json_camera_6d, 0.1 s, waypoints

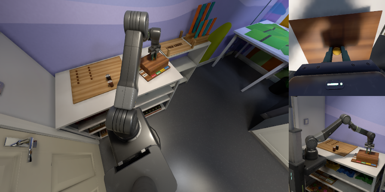R 90 -368 935, 0 51 86, 79 -53 31, 27. Base. Camera 720, 0 -51 -86
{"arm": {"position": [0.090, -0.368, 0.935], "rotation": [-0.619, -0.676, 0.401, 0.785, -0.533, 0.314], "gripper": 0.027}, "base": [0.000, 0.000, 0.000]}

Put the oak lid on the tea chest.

{"arm": {"position": [0.090, -0.368, 0.936], "rotation": [-0.613, -0.680, 0.403, 0.790, -0.527, 0.312], "gripper": 0.046}, "base": [0.000, 0.000, -0.001]}
